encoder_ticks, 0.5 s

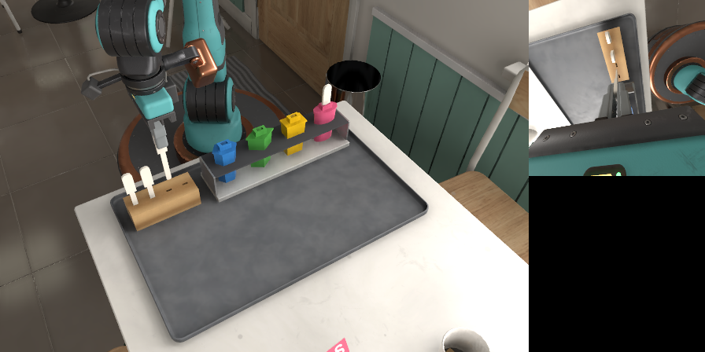R joints 38 -10 113 0 76 -122, 448 -298 186, 1 0 -100, -100 10 -1, 4. Camera 1082 -497 770, -56 38 -73, 57 82 -2
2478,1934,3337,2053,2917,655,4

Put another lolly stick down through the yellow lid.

2319,1869,3323,2052,2995,814,0
